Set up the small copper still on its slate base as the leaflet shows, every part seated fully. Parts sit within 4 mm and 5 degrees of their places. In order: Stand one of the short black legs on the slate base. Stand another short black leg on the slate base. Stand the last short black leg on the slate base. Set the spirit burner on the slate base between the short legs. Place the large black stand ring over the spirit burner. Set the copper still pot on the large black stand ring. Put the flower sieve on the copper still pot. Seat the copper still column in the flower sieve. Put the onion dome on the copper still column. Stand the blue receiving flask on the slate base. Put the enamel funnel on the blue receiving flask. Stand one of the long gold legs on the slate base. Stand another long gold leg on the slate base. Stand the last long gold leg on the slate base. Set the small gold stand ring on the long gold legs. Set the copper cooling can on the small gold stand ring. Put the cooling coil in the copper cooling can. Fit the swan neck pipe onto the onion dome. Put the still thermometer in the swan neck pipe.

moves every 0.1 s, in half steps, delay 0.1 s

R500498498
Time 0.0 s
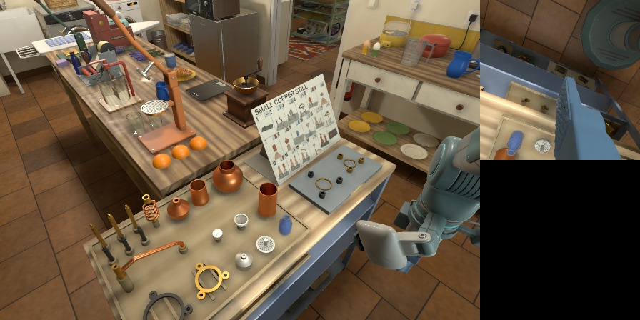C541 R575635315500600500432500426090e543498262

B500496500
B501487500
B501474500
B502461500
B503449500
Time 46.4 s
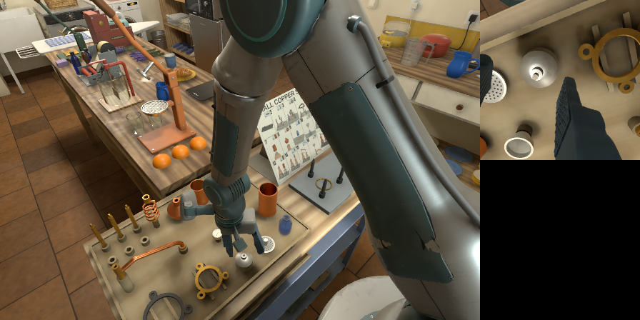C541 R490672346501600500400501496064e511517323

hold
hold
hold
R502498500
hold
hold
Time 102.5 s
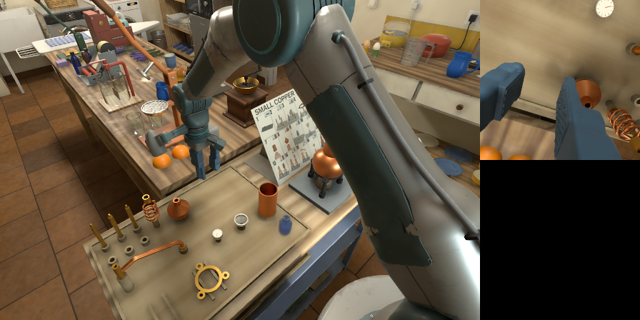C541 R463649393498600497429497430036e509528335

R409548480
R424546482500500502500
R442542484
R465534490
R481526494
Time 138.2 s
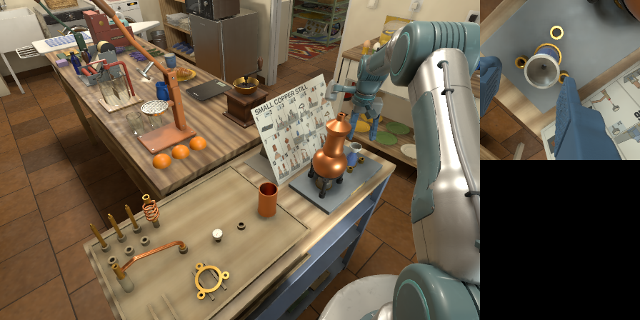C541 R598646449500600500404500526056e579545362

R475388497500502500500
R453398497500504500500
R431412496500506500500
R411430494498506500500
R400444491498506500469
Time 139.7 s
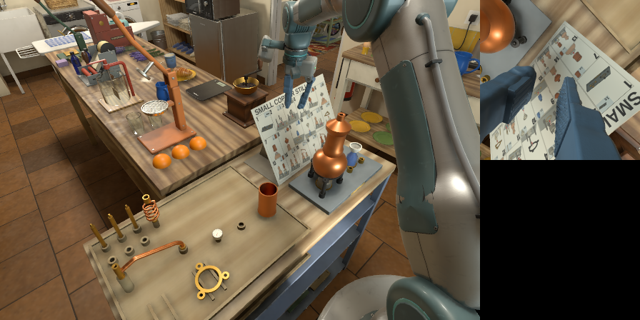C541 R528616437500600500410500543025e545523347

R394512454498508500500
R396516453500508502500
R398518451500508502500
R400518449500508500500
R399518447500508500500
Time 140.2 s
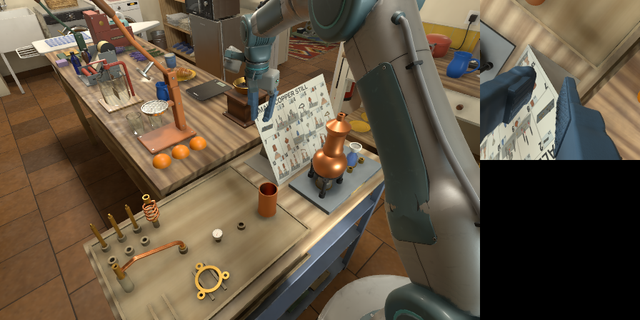C541 R504621427501600500413500549025e533522343

R399522447500508502500
R401522445500508502500
R401524445500508502500
R403526443500508500500
R403528445500508500500
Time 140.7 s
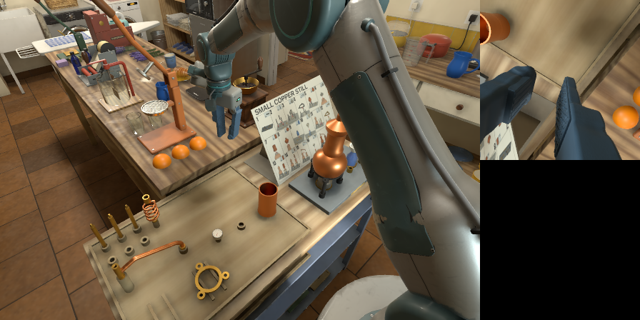C541 R479627414500600501417500556025e520523338

R403528445500508500500
R403528443500508502500
R405528442500508502500
R405528444500508502500
R405530444500508502500
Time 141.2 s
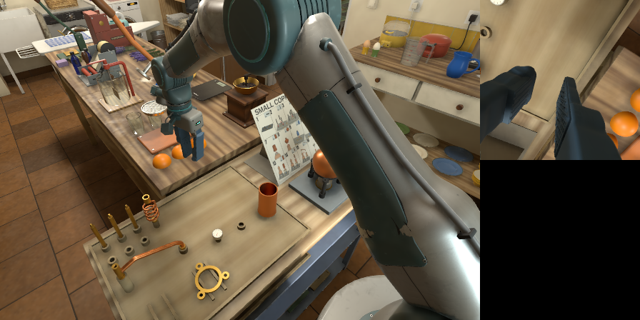C541 R454635401501600501421500562025e506529334

R405534444498508502500
R405534444500508500500
R405536446500508500500
R406536448500508502500
R410536452500508502500
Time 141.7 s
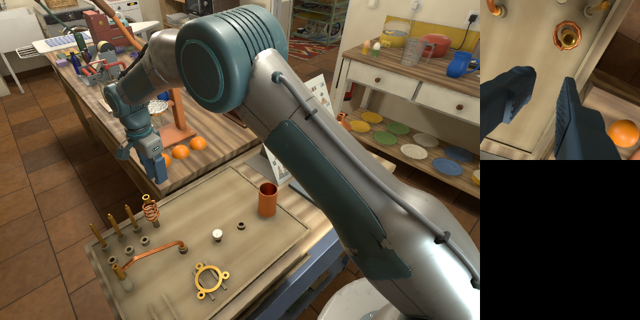C541 R429644387501600500426501567025e492540330

R421532457500506502500
R435530463500504502500
R455522475500504502500
R472516485
R487506493
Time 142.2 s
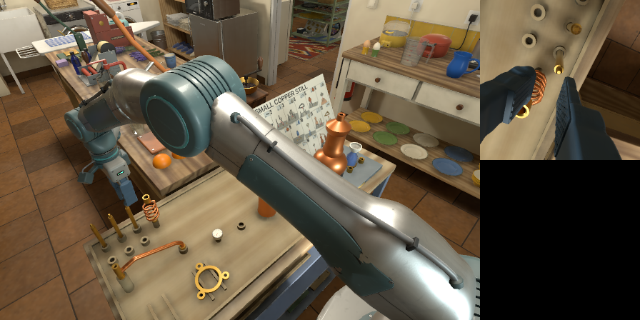C541 R411653378501600500429500571025e482552327

hold
hold
R504498500
hold
hold
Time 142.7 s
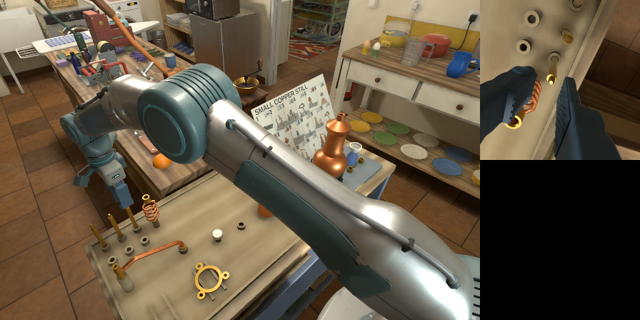C541 R410653378501600500429500571025e482552327

R504498500
R506498501
hold
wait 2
R504514498
R504534498
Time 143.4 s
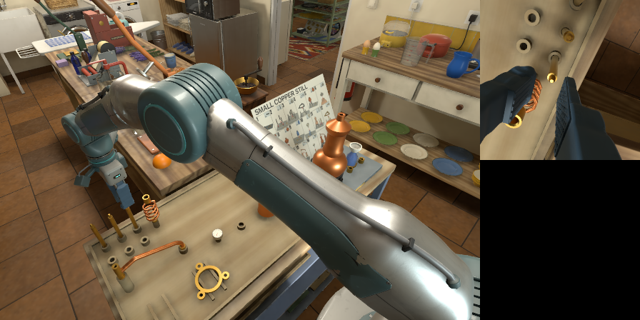C541 R411653378500600500429500571025e482552327

R504552498
R502554498
R502544498
R504530498
R504512498
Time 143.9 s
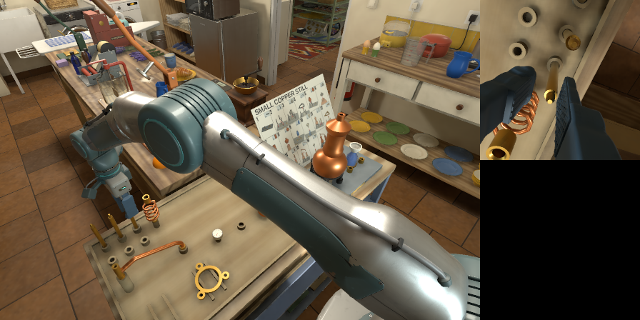C541 R411666378501600500429500571025e480559328

R507504495
hold
hold
hold
R502498500500500500474
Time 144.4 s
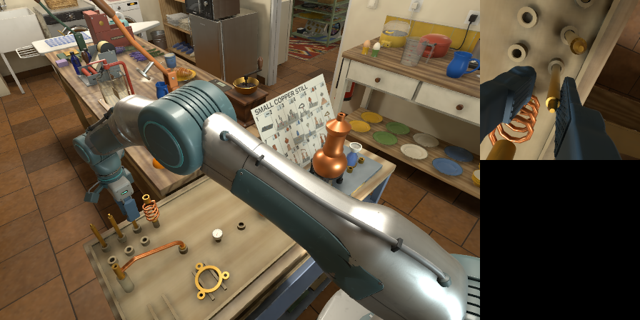C541 R411667378501600500429500571025e480559328

hold
hold
hold
R502490500
R502482500
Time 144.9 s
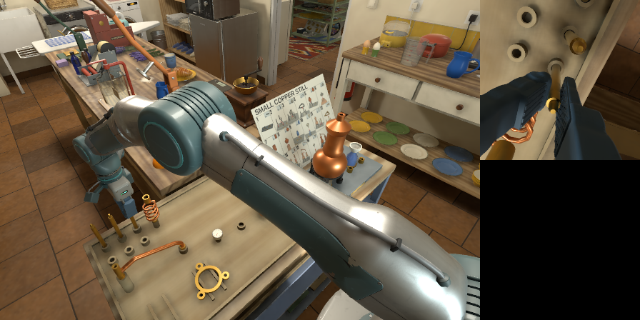C541 R411667378501600500429500571011e480559328

R502470500
R504462498
R504462498
R502466500
R502478500
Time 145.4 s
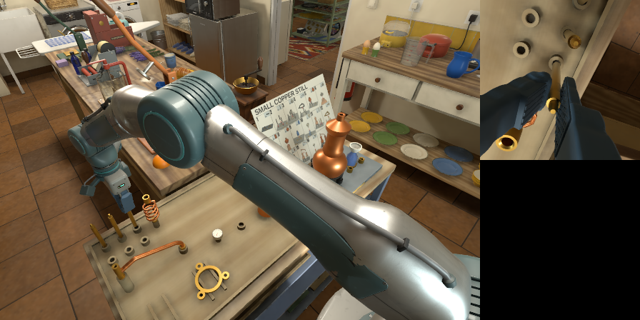C541 R411660378500600501429500571011e482554327

R502486500
hold
hold
hold
R504476500
R504452500
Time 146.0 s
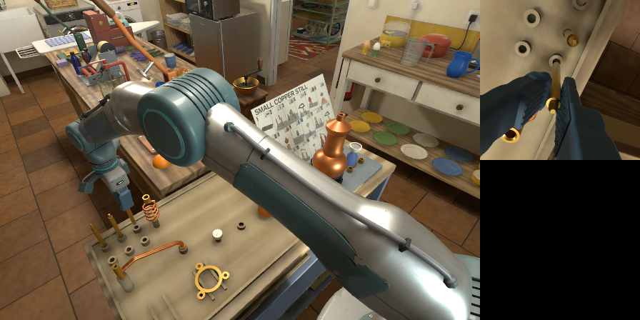C541 R411656378501600500429500571011e482553327

R502420498
R506402497
R515390504500498500500
R531392511500494500500
R555406522498488500500
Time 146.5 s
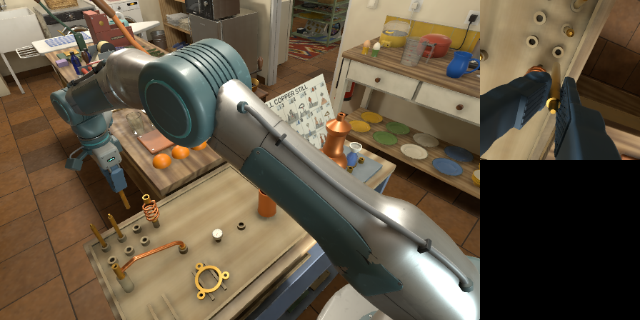C541 R415631379500600501427499569011e488541324

R576422530498482500500
R593440540500478500500
R601450541500476498500
R603460541500476498500
R605466540500476498500
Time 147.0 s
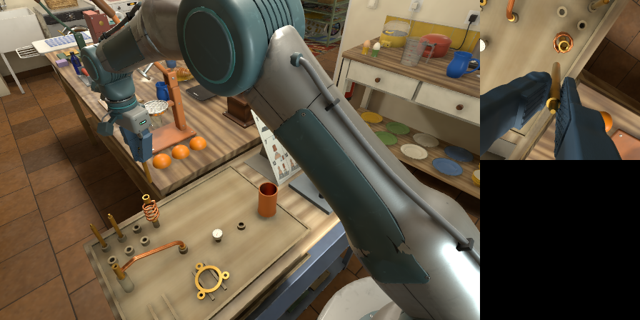C541 R436619388500600500416500555011e502525326

R605472542500474498500
R608476544500474500500
R606480544500474500500
R607482542500476498500
R607486542500476498500
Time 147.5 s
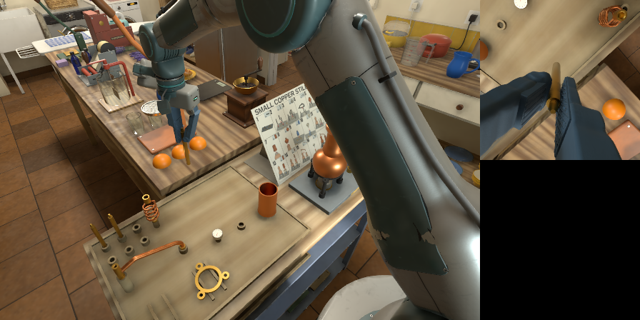C541 R463614399500600500406500534011e517516328

R607488542500474498500
R607490542500474500500
R605490542502474500500
R607494542502474500500
R607496542502474498500
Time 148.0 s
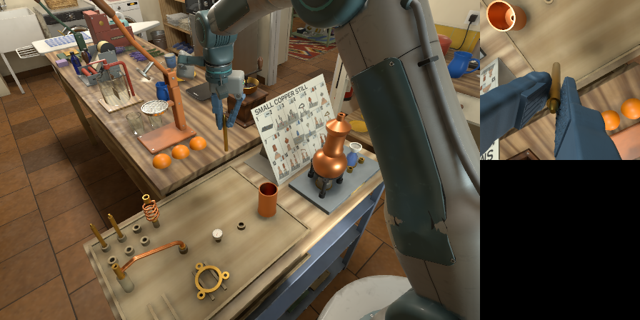C541 R490612411500600500401500511011e530513331

R607498542500476498500
R605500540500476498500
R605502540500474498500
R605504540502474498500
R605506542502474500500
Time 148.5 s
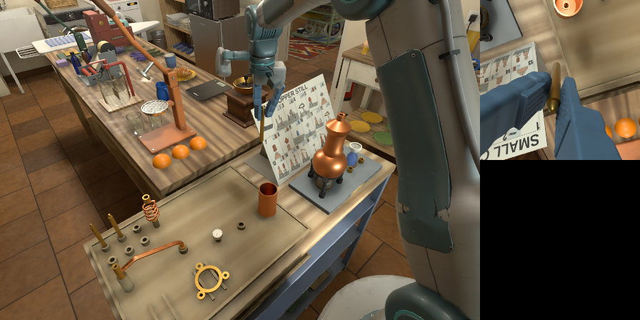C541 R520614423500600500401500486011e541514337

R605506542500474500500
R605508542500476500500
R605512540502476498500
R605514540502474498500
R605516540502474498500
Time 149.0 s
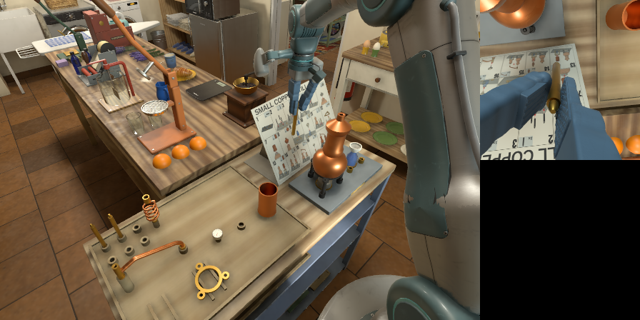C541 R544617434500600500406500466011e552519345

R605520540500476500500
R603522541500476500500
R601524541502474500500
R601530539502476498500
R599536537502476498500
